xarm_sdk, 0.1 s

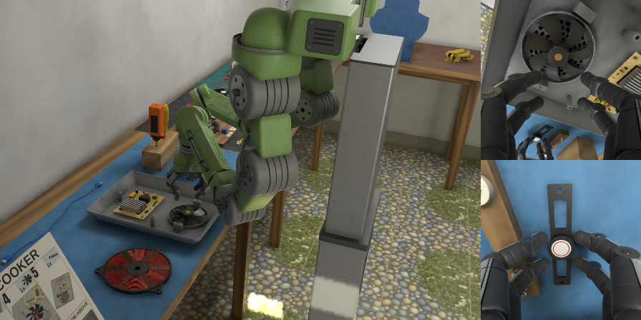R 445 -374 24, 0 0 -100, -99 17 0, 30, tips 18 -22 146, 18 23 147, -18 23 147, -18 -23 147. L 371 -86 95, 12 -15 -98, 88 48 3, 45, tips 18 31 147, 18 -30 147, -18 -30 147, -18 30 147. Base. Camera -193 1188 925, 27 -85 -46, -94 -33 6
right.set_servo_cartesian([445.0, -373.8, 24.4, 179.9, 0.1, -99.7])
right.set_gripper_position(201)
right.move_thumb(18.4, -22.5, 146.4)
right.move_index(18.4, 23.3, 146.9)
right.move_middle(-18.4, 23.1, 146.9)
right.move_ring(-18.4, -22.8, 146.8)
left.set_servo_cartesian([371.4, -85.9, 94.9, 178.2, 10.7, 118.4])
left.set_gripper_position(304)
left.move_thumb(18.2, 30.5, 146.7)
left.move_index(18.4, -30.5, 146.5)
left.move_middle(-18.4, -29.7, 146.8)
left.move_ring(-18.4, 30.1, 147.0)
base.move(0.0, 0.0, 0.0)

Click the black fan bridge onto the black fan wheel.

right.set_servo_cartesian([444.1, -373.4, 15.4, 180.1, 0.0, -99.7])
right.move_thumb(18.4, -22.7, 146.4)
right.move_index(18.4, 23.2, 147.0)
right.move_middle(-18.4, 23.1, 147.0)
right.move_ring(-18.4, -22.6, 146.0)
left.set_servo_cartesian([371.1, -85.7, 95.0, 178.2, 10.7, 118.4])
left.set_gripper_position(301)
left.move_thumb(18.7, 30.7, 146.7)
left.move_index(18.4, -30.7, 146.9)
left.move_middle(-18.4, -29.8, 146.7)
left.move_ring(-18.4, 30.2, 146.9)
